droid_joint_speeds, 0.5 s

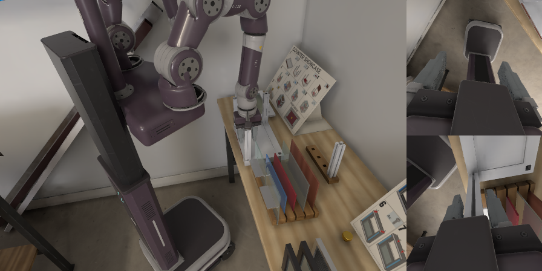R joints 6 35 54 102 1 -10 -62, 295 -215 145, 0 0 -100, 83 -56 0, 44. L joints -14 8 29 131 0 12 14, 289 132 323, 0 0 -100, 0 -100 0, 94. Torso joints 859. Base. Camera -268 -742 813, 43 64 -64, 76 -63 -12

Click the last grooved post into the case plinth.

[0.05, -0.51, -0.25, 0.46, 0.03, 0.31, -0.08, 0.48, 0.00, -0.04, 0.07, -0.05, 0.00, 0.01, 0.00, 0.00, 0.003, 0.000, 0.000, 0.000]
